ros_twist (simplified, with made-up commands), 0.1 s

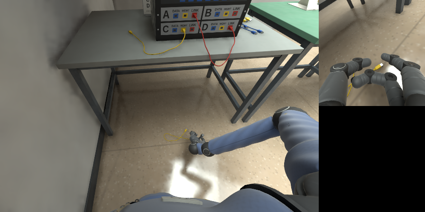R 641 -400 116, 64 -41 -64, -72 -62 -32, 0, tips 0 -13 168, 15 34 178, -15 -25 119. Base. Head -7 49. Camera 131 -15 1165, 64 -8 -76, -13 -99 0

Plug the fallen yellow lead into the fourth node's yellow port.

twist: {linear: {x: 0.185, y: 0.042, z: -0.081}, angular: {x: 0.00, y: 0.00, z: -0.27}}
gripper: {position: 0.000}
thumb: {thumb_x: 0.000, thumb_y: 0.000, thumb_z: 0.000}
index: {index_x: 0.000, index_y: 0.000, index_z: 0.000}
middle: {middle_x: 0.000, middle_y: 0.000, middle_z: 0.000}
cmd_vel: {linear: {x: 0.000, y: 0.000}, angular: {z: 0.00}}
head: {pan: 0.00, tilt: 0.00}
